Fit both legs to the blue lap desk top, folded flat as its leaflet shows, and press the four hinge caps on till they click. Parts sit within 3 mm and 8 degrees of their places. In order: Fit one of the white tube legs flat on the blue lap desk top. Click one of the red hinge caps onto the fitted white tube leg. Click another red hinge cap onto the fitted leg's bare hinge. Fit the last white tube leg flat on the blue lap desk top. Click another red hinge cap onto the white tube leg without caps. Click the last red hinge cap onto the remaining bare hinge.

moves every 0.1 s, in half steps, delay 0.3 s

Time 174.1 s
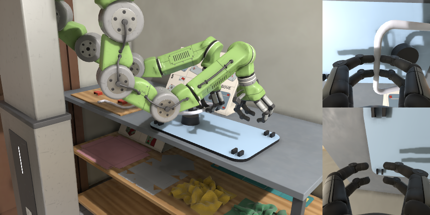C519 R585606511532594511433515573029t518478630i518522631m482522631r482478631e500583484 L547612549500600500430500572007t518513630i518490628m482489629r482513630e471565547

hold
hold
L494508503503498500500t500486488i500515494m500516494r500476479
L491520506503496500500
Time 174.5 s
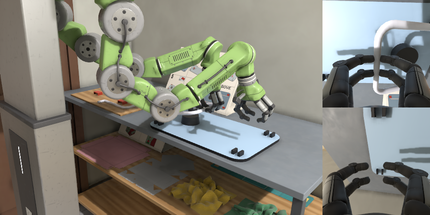C519 R585606512532594511433515573029t518478630i518522631m482522631r482478631e500583484 L547612549500600500430500572007t518513630i518489628m482489629r482512630e471566547

L493526504
L496524501i500516493m500517492
L497526500i500517491m500519490r500478481
L499526499
L500526497t500488491i500519489m500520489r500479483
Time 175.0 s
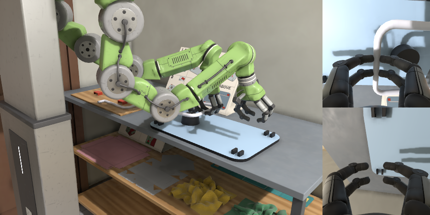C519 R585606512532594511433515573029t518478630i518522631m482522631r482478631e500583484 L546616550500600501429499570007t518512628i518488630m482488631r482511629e470568547

L499526496
L500526494
L500526497
L499526499
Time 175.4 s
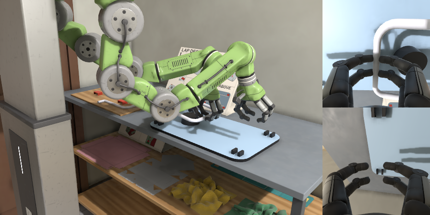C519 R585606512532594511433515573029t518478630i518522631m482522631r482478631e500583484 L547623550500600501429499570007t518512628i518488631m482488631r482511628e470568547

L499524499
L499520499i500519488m500520487r500479484
L499512499
L497506500
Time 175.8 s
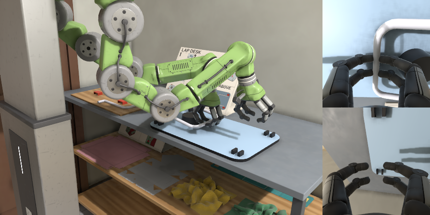C519 R585606512532594511433515573029t518478630i518522631m482522631r482478631e500583484 L547629549500600501429499570007t518512628i518488631m482488631r482511628e470569547

hold
hold
L497500500t500491495i500515492m500516492r500483490
L497502500500500500500t500497498i500506498m500506498r500494497
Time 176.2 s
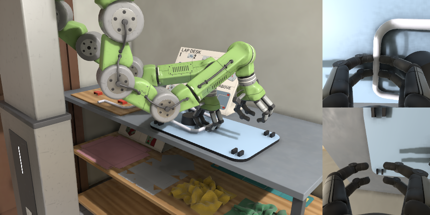C519 R585606512532594511433515573029t518478630i518522631m482522631r482478631e500583484 L548632549500600501429500570007t518512628i518488630m482488631r482511628e470568547

Lt500501500i500500501m500500501r500499500
Li500499500m500499500r500500499
Lt500500498i500498500m500498500r500500498
Lt500501499i500497500m500497500r500500499
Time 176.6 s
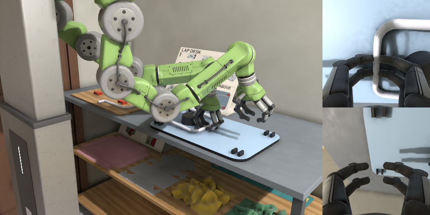C519 R585606512532594511433515573029t518478630i518522631m482522631r482478631e500582484 L548632549501600501429500570009t518513629i518489630m482488631r482513630e470568547

Lt500505500i500492500m500493500r500504499
Lt500508502i500489501m500489501r500508501
Li500489501m500489501r500509501
Lt500503501i500491501m500491501r500504501
L494498500t500501501i500493501m500494501r500501501
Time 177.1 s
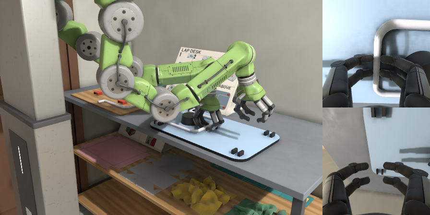C519 R585606512532594511433515573029t518478630i518522631m482522631r482478631e500583484 L548632549500600501429500570017t518517628i518484629m482484630r482516629e470568547

L493480501t500502501i500493501m500494501r500502501
L491456506
L484428515501500499500i500501500m500501500
L473412527503500497500t500503500i500501500m500501500r500504500
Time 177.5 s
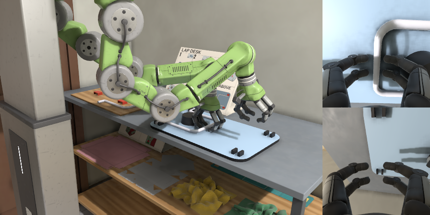C519 R585606512532594511433515573029t518478630i518522631m482522631r482478631e500583484 L547631549500600501429500570032t518522630i518474630m482475631r482522630e470569547

L457418545504500496500t500508500i500496500m500496500r500509500
L444434563506500494500t500509502i500493502m500493502r500510502
L434458576509500494500
L429476581509500494500i500497502
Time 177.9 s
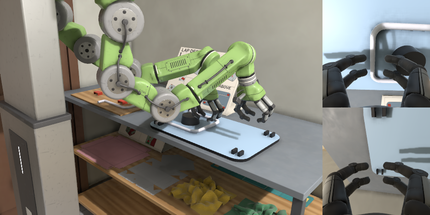C519 R585606511532594511433515573029t518478630i518522631m482522631r482478631e500582484 L544616553503600502429501570037t518525631i518472631m482473631r482525631e466572549

L426490584507500496500r500501501
L424496586509500494500
L426500587509500494500
L424500586509500494500
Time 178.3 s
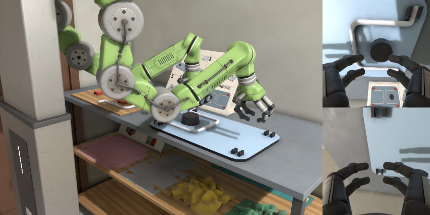C519 R585606512532594511433515573029t518478630i518522631m482522631r482478631e500582484 L531609569509599507429501571052t518534633i518466633m482466633r482534633e454579554

L424500586509500494500
L424500586509500494500
L426500587509500494500
L424500586509498494500
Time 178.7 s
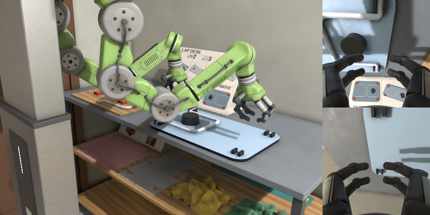C519 R585606512532594511433515573029t518478630i518522631m482522631r482478631e500582484 L516608587514598512429501571052t518533633i518466633m482466633r482534633e441585559

L424500586509498494500
L424500586510500493500
L423500581509500494500
L421500580507500496500
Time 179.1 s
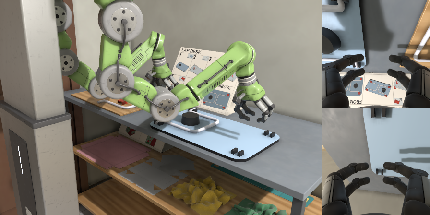C519 R585606512532594511433515573029t518478630i518522631m482522631r482478631e500582484 L501608605519597517429501571052t518533633i518466633m482466633r482534633e431590562

L419500577506500497500
L416500574
L413500571
L412500567
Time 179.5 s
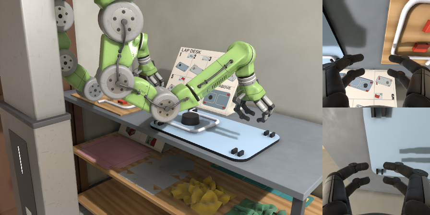C519 R585606512532594511433515573029t518478630i518522631m482522631r482478631e500582484 L485609622523595522430501571052t518533633i518466633m482466633r482534633e422592565

L409498564
L407498563
L407498560
L406500558503500500500
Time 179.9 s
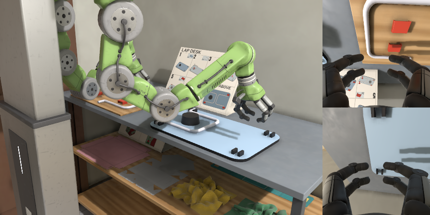C519 R585606512532594511433515573029t518478630i518522631m482522631r482478631e500583484 L467609637524594523430500571052t518533633i518466633m482466633r482534633e416592570

L406502558
L407506560
L413514557
L422526549
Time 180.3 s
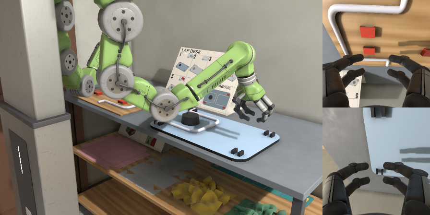C519 R585606512532594511433515573029t518478630i518522631m482522631r482478631e500583484 L448609650524594523430500571052t518533633i518466633m482466633r482534633e411591575

Re501502501 L450536529e484494504
L480536511
L497522500
hold
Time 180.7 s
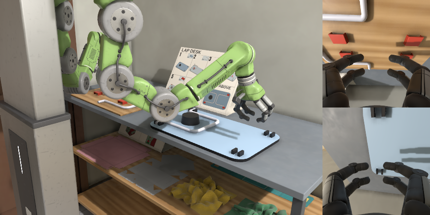C519 R585606512532594511433515573029t518478630i518522631m482522631r482478631e500583484 L430613662524594523430500571051t518533633i518466633m482466633r482534633e406590580

hold
hold
hold
hold
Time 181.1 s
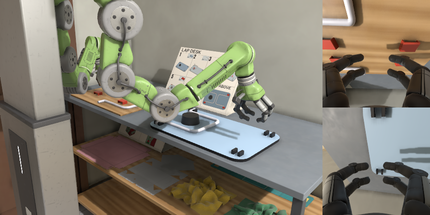C519 R585606512532594511433515573029t518478630i518522631m482522631r482478631e500583484 L429617663524594524430500571051t518533633i518466633m482466633r482534633e406590578

hold
L501500496
hold
hold
hold
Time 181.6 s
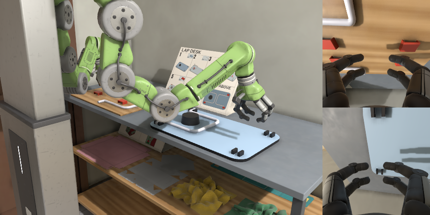C519 R585606512532594511433515573029t518478630i518522631m482522631r482478631e500583484 L430617663524594524430500571051t518533633i518466633m482466633r482534633e406590578

L499498499 B500504500
B500516500
B500530500
B500541500
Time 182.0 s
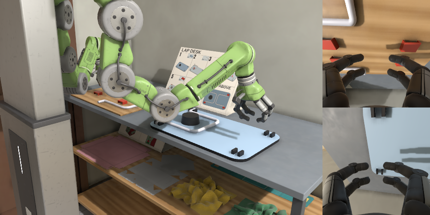C519 R585606512532594511433515573029t518478630i518522631m482522631r482478631e500583484 L430617662524594524430500571051t518533633i518466633m482466633r482534633e406590578

B500544500
L493502504 B500539500
B500525500
hold
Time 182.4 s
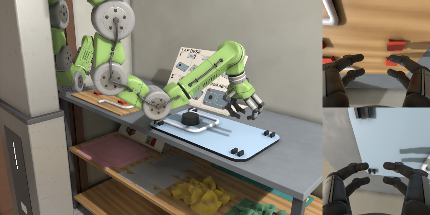C519 R574606523532594510433515572029t518478630i518522631m482522631r482478631e489583495 L419618674524594524430500571051t518533633i518466633m482466633r482534633e395590589

hold
hold
hold
hold
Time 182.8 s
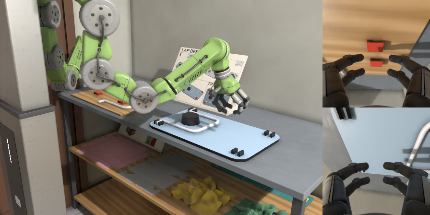C519 R570606528532594510433515573029t518478630i518522631m482522631r482478631e485583499 L414617678524594524430500571051t518533633i518466633m482466633r482534633e391590593

hold
hold
hold
hold
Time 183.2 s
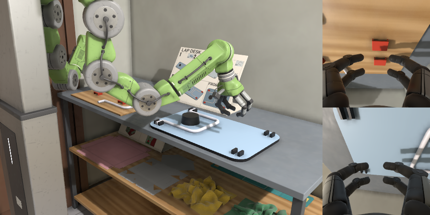C519 R570606527532594510433515573029t518478630i518522631m482522631r482478631e485583499 L415617678524594524430500571051t518533633i518466633m482466633r482534633e391590593

hold
Re506508503 L499510499e500514503
L497526503
L496542504
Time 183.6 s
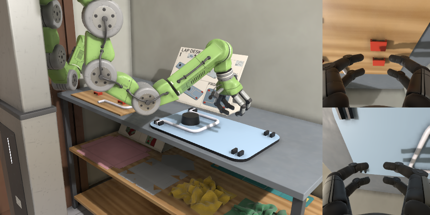C519 R570606527532594511433515573029t518478630i518522631m482522631r482478631e485583499 L415617678524594524430500571051t518533633i518466633m482466633r482534633e391590593

L496546504500502500500
L497544500
L499530499t500497498i500503498m500503498r500497498
L500516497t500491498i500509498m500508498r500491498
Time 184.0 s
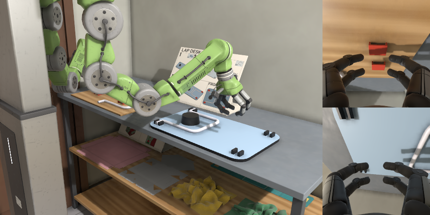C519 R570606527532594511433515573029t518478630i518522631m482522631r482478631e486584500 L414625679524594523430500572051t518533633i518466633m482466633r482534633e390593593

L497508497t500488498i500512498m500512498r500488498
L499502499t500491499i500510499r500490499
Lt500497499i500500499
Lt500495498i500507497m500503498r500496498
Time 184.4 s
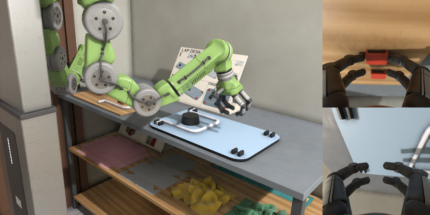C519 R570606527532594511433515573029t518478630i518522631m482522631r482478631e486584500 L414630679524594523430500572039t518527631i518471632m482473631r482527631e390594591

Lt500489495i500516493m500510494r500489494
Lt500484493i500525488m500517490r500483490
Lt500484492r500485491
L500496497t500486493i500522490m500506497r500494497
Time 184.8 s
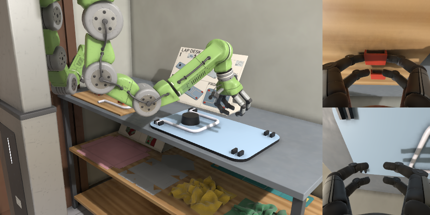C519 R570606527532594511433515573029t518478630i518522631m482522631r482478631e486584500 L414630679524594523430500572038t518525631i518471631m482481629r482519629e390594591

L503480497t500488494i500519492m500497503r500503503
L510460493t500491496i500516495m500494505r500507505
L528440483t500493497i500512496m500492505r500509505
L548432472t500494498i500509498m500492504r500509504
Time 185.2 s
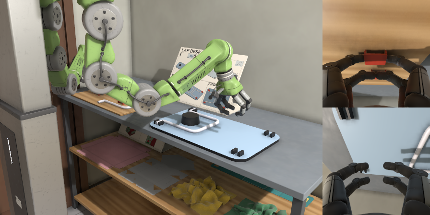C519 R570606527532594511433515573029t518478630i518522631m482522631r482478631e486584500 L414628679524594523430500572037t518524631i518472631m482492623r482507623e390594591

L571442461t500495498i500507498m500492503r500507503
L590464451t500496498i500506498m500494502r500506502
L598484446i500505498m500495501
L598494446i500506498m500498500
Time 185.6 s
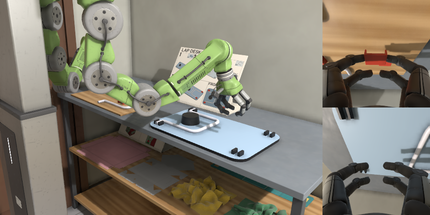C519 R570606527532594510433515573029t518478630i518522631m482522631r482478631e486584500 L424616674524594524430499572038t518525631i518471631m482483628r482517628e394592592

L597498444t500494498i500510497m500502499r500498499
L595498440t500491497i500514495m500507497r500494497
L591500433t500489496i500517493m500509496r500491496
L583500424t500489495i500517493r500492496
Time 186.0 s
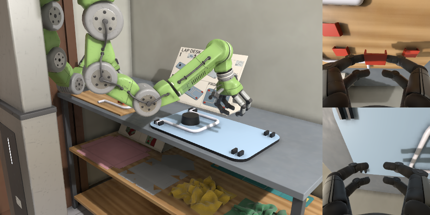C519 R570606527532594510433515573029t518478630i518522631m482522631r482478631e486584500 L445614662523594524430499572038t518525631i518471631m482479629r482520629e400593587

L572498416t500490495r500496498
L563498407t500491496i500515495m500500501r500500501
L555498402t500492496i500514495m500498501r500503502
L548500397t500493497i500512496m500496502r500504502
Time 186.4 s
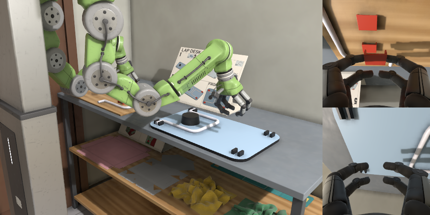C519 R570606527532594510433515573029t518478630i518522631m482522631r482478631e486584500 L462614647523594524430499571037t518524631i518471631m482487625r482512625e404594581

L545500397t500494497i500510497m500495502r500505502
L545500397t500495498i500509497m500495502r500505502
L545498397i500508498
L545498397
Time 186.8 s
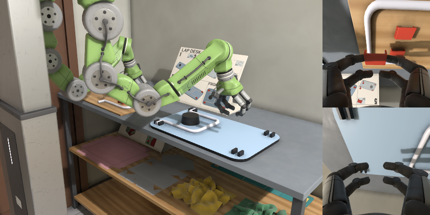C519 R570606527532594511433515573029t518478630i518522631m482522631r482478631e486584500 L473614626523594524430499571038t518525631i518471631m482484627r482515627e404595573

L546498399i500509497
L548498397t500493497i500511496m500501499r500498499
L545498397t500492497i500512496m500503499r500497499
L545500397497500500500i500513495m500504498r500496498
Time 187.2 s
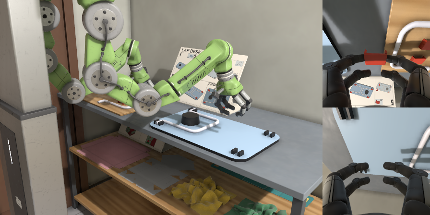C519 R570606527532594510433515573029t518478630i518522631m482522631r482478631e486584500 L483614604523594524430499572038t518525631i518471631m482481628r482519629e406595567

L543500399t500491497i500514495
L543504399r500498499
L540516407i500513495
L536530420
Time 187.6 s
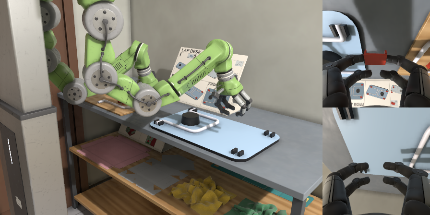C519 R570606527532594511433515573029t518478630i518522631m482522631r482478631e486584500 L493614582523594524430499571037t518525631i518471631m482484627r482515627e412594562

L520538449t500493497i500512496m500499501r500501501
L506536480i500511496m500498501r500502501
L499522499i500510497r500503501
Lt500494497m500498501
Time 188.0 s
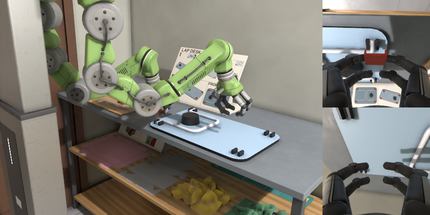C519 R570606527532594511433515573029t518478630i518522631m482522631r482478631e486584500 L501620566523594524430499571037t518525631i518471631m482485626r482515627e417594558

L497500500m500498501
hold
hold
Lt500493497i500511496m500501500r500499500
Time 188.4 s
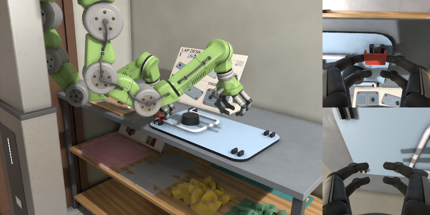C519 R570606527532594511433515573029t518478630i518522631m482522631r482478631e486584500 L501623565523594523430500571038t518525631i518471631m482483628r482517628e416595558

L496498504i500512496
Lm500502499r500498499
hold
hold
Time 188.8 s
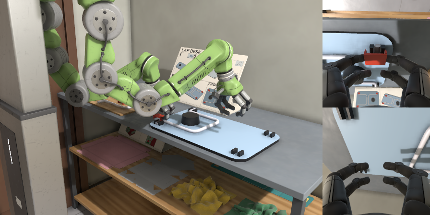C519 R570606527532594511433515573029t518478630i518522631m482522631r482478631e486584500 L501623565523594523430500572038t518525631i518471631m482483628r482517628e416595558

L496508501
L496516501
L496518501
L499516501500500497500
L497518500m500499500r500501500
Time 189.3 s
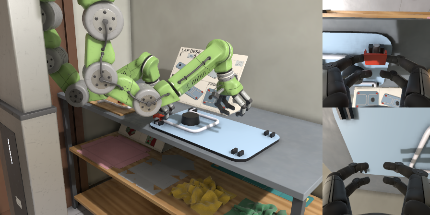C519 R570606527532594511433515573029t518478630i518522631m482522631r482478631e486584500 L501624566523594523430500572038t518525631i518471631m482484627r482516627e415596558

L497520500
L497520500
L497524500
L496524501t500491498i500512497m500502500r500498500
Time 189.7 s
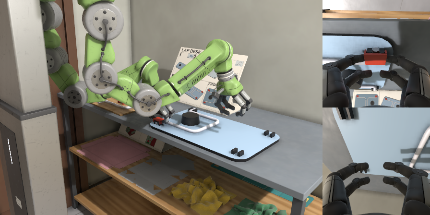C519 R570606527532594511433515573029t518478630i518522631m482522631r482478631e486584500 L501628566524594523430500572037t518525631i518471631m482484627r482516627e414597558

L496522501t500490498i500514496m500504499r500497499
L496512501t500489497i500515496m500505498r500496498
L494502500r500497499
L494494500m500501500r500499500
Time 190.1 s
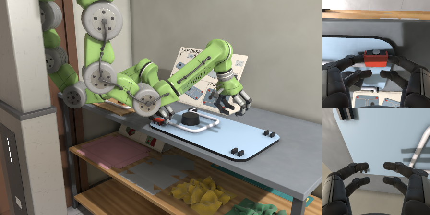C519 R570606527532594511433515573029t518478630i518522631m482522631r482478631e486584500 L501629566525594523430501572037t518525629i518472629m482484627r482516627e413597558

L496486501t500490497i500514497m500499501r500501501
L497486500t500491497i500513496m500497501r500502501
L497490500t500493497i500512496m500496501r500504501
Lt500494497i500510497m500495502r500505502
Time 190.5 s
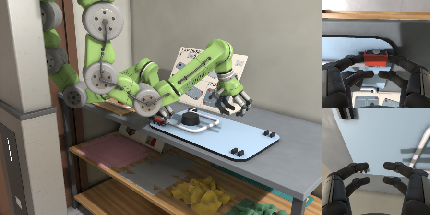C519 R570607527532594511433515573029t518478630i518522631m482522631r482478631e486584500 L501629566524594523430501571037t518525630i518471630m482487626r482513626e414597558

Lt500495497i500508497m500495502r500505502
Lt500496498i500506498
L497498500t500499499i500502499m500501499r500499499
L497500500t500500499i500500499r500497499
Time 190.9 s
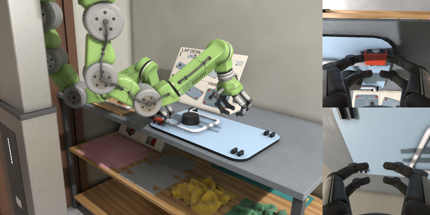C519 R570606527532594511433515573029t518478630i518522631m482522631r482478631e486584500 L501628566524594523430500571038t518525632i518471631m482483628r482517628e413597558

Lt500501500i500499500m500502499r500498499
Lt500502500i500498500m500499500r500501500
Lt500502500i500498500m500498500r500503500
Lt500505499i500495504m500492500r500508500
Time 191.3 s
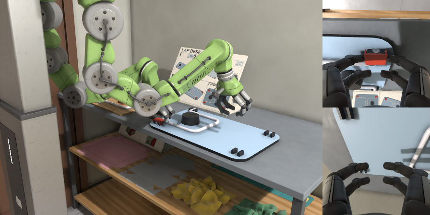C519 R570606527532594511433515573029t518478630i518522631m482522631r482478631e486584500 L501628566525594523430501572041t518527632i518469631m482483627r482517627e413597558

Lt500508502i500492510m500486505r500514505
Lt500506501i500494507m500487505r500513505
Lt500503502i500499502
L496492501i500498500m500495502r500505502
L494474506t500499500
